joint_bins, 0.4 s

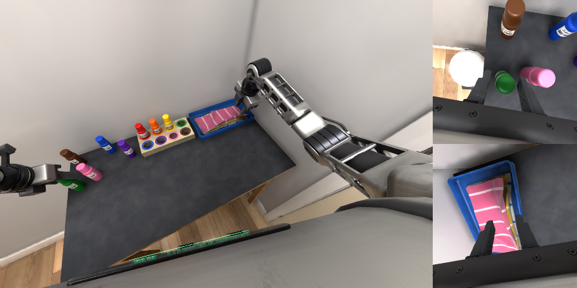R joints 44 23 -31 75 -144 88 -83, 580 -223 875, 28 7 -96, -93 -24 -29, 36. L joints -6 80 -19 104 60 -49 34, 400 458 844, 38 5 -92, 14 -99 0, 46. Torso joints 451. Base. Head -12 55. Camera 111 -15 1313, 56 -12 -82, -21 -98 0

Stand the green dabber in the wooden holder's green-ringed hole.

128 128 128 128 128 128 128 84 128 128 128 128 128 128 128 94 128 128 128 128 128 128
